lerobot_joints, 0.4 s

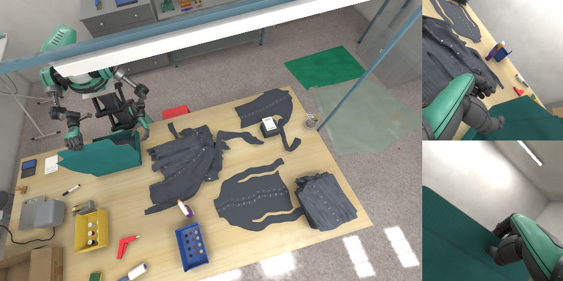R joints 84 -2 -48 67 -7 -64 50, 742 51 429, 71 0 -70, 70 2 71, 0, tips 15 37 123, 20 53 123, 6 51 124, -12 52 122, -28 62 109. L joints 41 36 1 91 45 -59 85, 689 348 305, 65 -71 -28, -64 -71 30, 52, tips 15 -14 124, 21 -80 125, 4 -80 125, -12 -82 121, -27 -82 110. Torso joints 229. Base. Camera 1426 761 1450, -44 5 -90, 26 96 -8
{"right_j1.pos": 83.8, "right_j2.pos": -2.1, "right_j3.pos": -48.4, "right_j4.pos": 66.7, "right_j5.pos": -6.7, "right_j6.pos": -63.5, "right_j7.pos": 50.3, "right_grip.pos": 0, "right_thumb_x.pos": 15.1, "right_thumb_y.pos": 37.1, "right_thumb_z.pos": 123.0, "right_index_x.pos": 19.6, "right_index_y.pos": 52.8, "right_index_z.pos": 122.9, "right_middle_x.pos": 5.8, "right_middle_y.pos": 51.0, "right_middle_z.pos": 124.2, "right_ring_x.pos": -12.1, "right_ring_y.pos": 52.4, "right_ring_z.pos": 121.7, "right_little_x.pos": -27.7, "right_little_y.pos": 61.7, "right_little_z.pos": 108.5, "left_j1.pos": 41.4, "left_j2.pos": 35.6, "left_j3.pos": 1.3, "left_j4.pos": 90.6, "left_j5.pos": 45.4, "left_j6.pos": -59.3, "left_j7.pos": 85.1, "left_grip.pos": 54, "left_thumb_x.pos": 15.3, "left_thumb_y.pos": -13.6, "left_thumb_z.pos": 124.0, "left_index_x.pos": 21.2, "left_index_y.pos": -80.1, "left_index_z.pos": 125.4, "left_middle_x.pos": 4.1, "left_middle_y.pos": -80.3, "left_middle_z.pos": 125.1, "left_ring_x.pos": -12.0, "left_ring_y.pos": -81.6, "left_ring_z.pos": 121.4, "left_little_x.pos": -27.2, "left_little_y.pos": -82.4, "left_little_z.pos": 109.6, "t1.pos": 228.8, "forward.pos": 0.0, "left.pos": 0.0, "turn_left.pos": 0.0}

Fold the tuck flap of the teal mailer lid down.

{"right_j1.pos": 78.3, "right_j2.pos": 1.8, "right_j3.pos": -51.7, "right_j4.pos": 75.8, "right_j5.pos": -17.5, "right_j6.pos": -61.4, "right_j7.pos": 58.1, "right_grip.pos": 0, "right_thumb_x.pos": 20.1, "right_thumb_y.pos": 69.4, "right_thumb_z.pos": 105.7, "right_index_x.pos": 19.6, "right_index_y.pos": 41.1, "right_index_z.pos": 117.4, "right_middle_x.pos": 5.2, "right_middle_y.pos": 41.4, "right_middle_z.pos": 118.3, "right_ring_x.pos": -12.0, "right_ring_y.pos": 46.4, "right_ring_z.pos": 118.7, "right_little_x.pos": -27.7, "right_little_y.pos": 60.5, "right_little_z.pos": 108.2, "left_j1.pos": 41.3, "left_j2.pos": 35.6, "left_j3.pos": 1.2, "left_j4.pos": 90.7, "left_j5.pos": 45.4, "left_j6.pos": -59.3, "left_j7.pos": 85.1, "left_grip.pos": 54, "left_thumb_x.pos": 15.4, "left_thumb_y.pos": -13.3, "left_thumb_z.pos": 124.0, "left_index_x.pos": 21.1, "left_index_y.pos": -80.3, "left_index_z.pos": 125.4, "left_middle_x.pos": 4.1, "left_middle_y.pos": -81.0, "left_middle_z.pos": 125.2, "left_ring_x.pos": -12.1, "left_ring_y.pos": -81.9, "left_ring_z.pos": 121.4, "left_little_x.pos": -27.2, "left_little_y.pos": -82.4, "left_little_z.pos": 109.6, "t1.pos": 229.0, "forward.pos": 0.1, "left.pos": -0.2, "turn_left.pos": 0.0}
